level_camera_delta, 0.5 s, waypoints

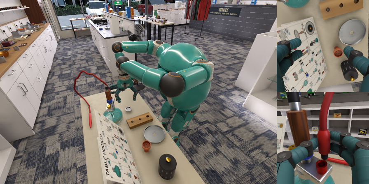R -243 579 832, -78 0 -63, -63 0 78, 15, tips 0 -14 145, 12 18 146, -12 18 146. L -92 504 639, -1 100 -1, 100 1 9, 74, tips 0 46 146, 12 -45 146, -12 -45 147. Base. Camera 818, -2 58 81, 100 4 0

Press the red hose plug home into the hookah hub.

R505518495497500504485t500531482i500469484m500470485 L500500500500500500501t500500500i500500500m500500500 B500500500
